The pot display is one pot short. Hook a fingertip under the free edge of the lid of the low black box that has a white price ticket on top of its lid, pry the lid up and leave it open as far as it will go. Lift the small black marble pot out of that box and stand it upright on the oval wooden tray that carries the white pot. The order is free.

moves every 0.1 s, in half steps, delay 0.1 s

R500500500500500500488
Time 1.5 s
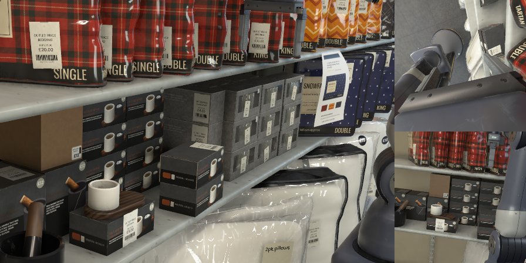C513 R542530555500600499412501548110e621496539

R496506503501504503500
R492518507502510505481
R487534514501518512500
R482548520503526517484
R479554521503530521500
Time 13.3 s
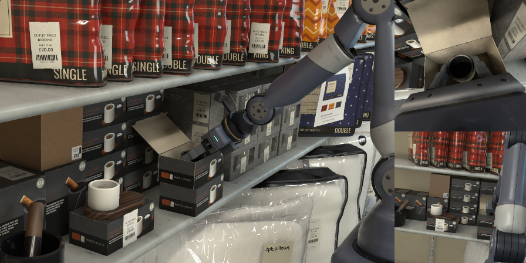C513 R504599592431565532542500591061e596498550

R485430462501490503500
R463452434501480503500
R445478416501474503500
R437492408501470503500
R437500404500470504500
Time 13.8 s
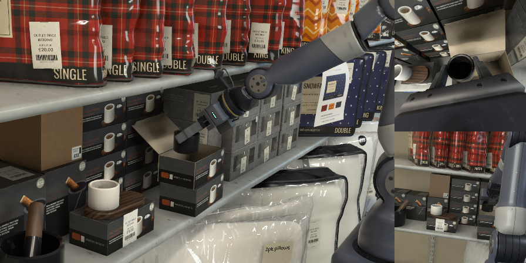C513 R498585580426563523530500595061e605496544

R438500402500470504500
R438498402501470503500
R439500405499470502500
R443500411499472502500
R450498423501476503500
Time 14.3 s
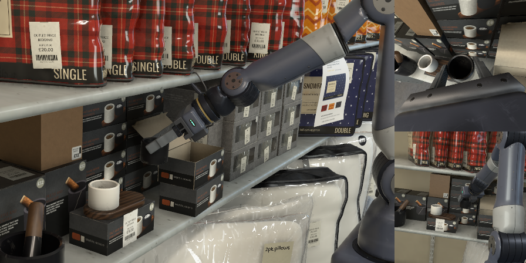C513 R481585555421562502503500600061e594498543

R468498447501484503500
R481498469499490502500
R492498485
R497500492500498500500
hold
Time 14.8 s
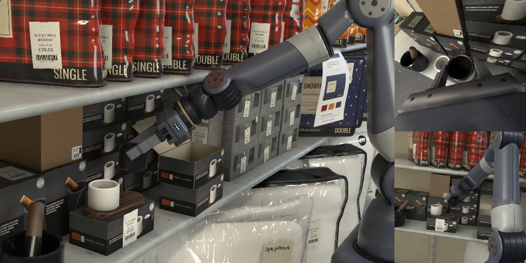C513 R473585542421561492490500599061e588500542

R500498500
R500498500
hold
hold
R499510497500498504500
R497524496499498506500
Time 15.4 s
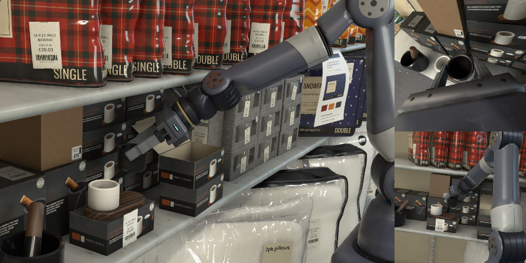C513 R472585542421560491489500599061e588500542

R495542497
R493554497501502498500
R493550497501502494500
R496540498502500490500
R500524500502500492500
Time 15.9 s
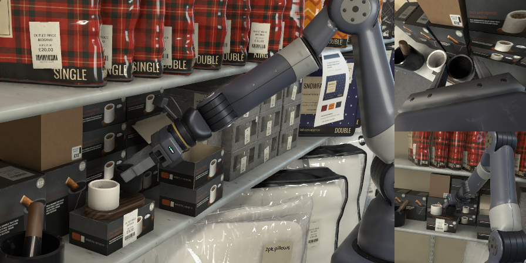C513 R470598541421561492490500599061e580503542

R500514500500500496500
R503506499499500497500
R502502501
hold
hold
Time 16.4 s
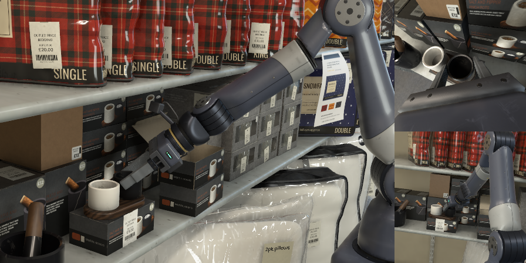C513 R470601541424564492489500599061e577505542

R500500500500500500511
hold
hold
hold
R506494501
R515486501
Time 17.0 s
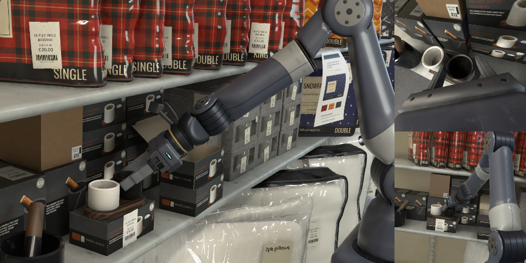C513 R470601541424564492489500599072e577505542

R526476501
R538464505
R548456507500500500512
R548458505
R545462504501500498526
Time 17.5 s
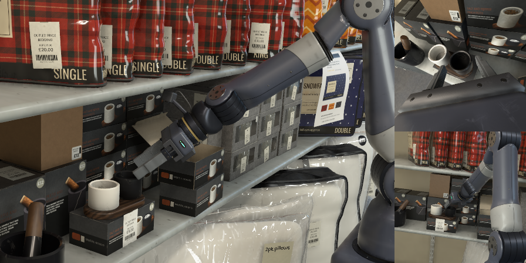C513 R478593542424564492489500599072e587500542

R544462505
R544462505500500500517
R538468505
R528476502500500500503
R519484502
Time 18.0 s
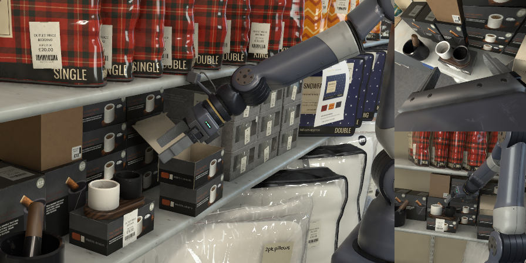C513 R490583543424564492489500599107e603496541

R511490501
hold
hold
R500500500
hold
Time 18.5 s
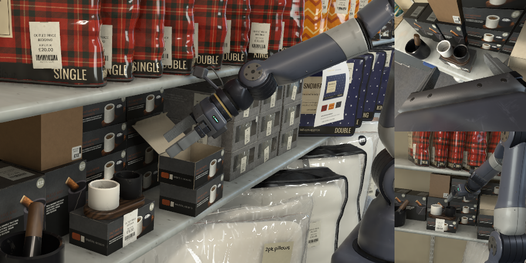C513 R492581543424564492489500599110e607496541

hold
hold
hold
hold
hold
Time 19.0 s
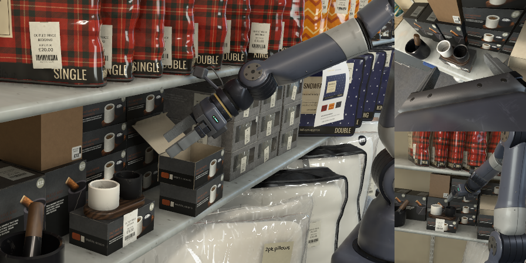C513 R492581543424564492489500599110e607496541

done
